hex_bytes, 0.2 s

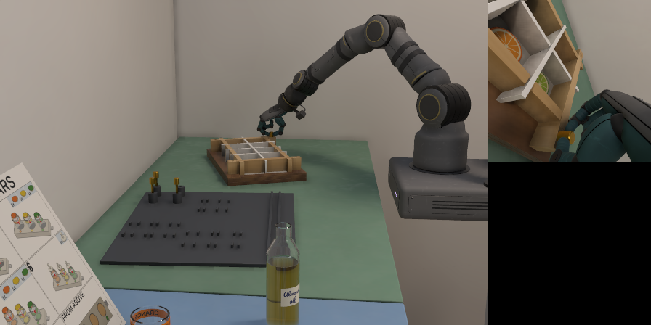R 81 466 2107, 3 92 39, -99 -2 12, 4, tips 16 26 91, 15 48 92, 5 38 53. Base. Camera 1370, 0 25 97, 100 1 0

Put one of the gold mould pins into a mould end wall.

800800800800800800ECE7FF7F280680180D807800800800800800800
